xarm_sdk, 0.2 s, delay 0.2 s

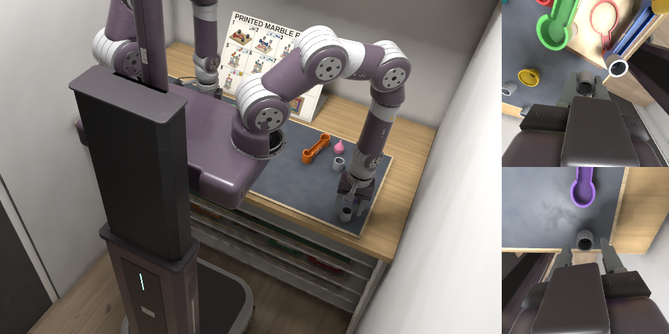R 253 -419 66, -1 1 -100, 20 -98 -1, 56. L 315 98 144, 1 0 -100, -94 -34 -1, 32. Base. Camera -678 -491 1111, 64 27 -72, 45 -89 6
right.set_servo_cartesian([252.7, -418.7, 66.5, -179.3, 0.3, 11.4])
right.set_gripper_position(504)
left.set_servo_cartesian([315.3, 98.0, 144.1, -179.5, -0.3, -70.3])
left.set_gripper_position(291)
base.move(0.0, 0.0, 0.0)

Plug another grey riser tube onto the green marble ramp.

right.set_servo_cartesian([252.3, -418.3, 66.9, -179.3, 0.3, 11.4])
left.set_servo_cartesian([278.0, 56.5, 196.6, -180.0, 0.1, -72.6])
left.set_gripper_position(198)
base.move(0.2, 0.0, 0.0)
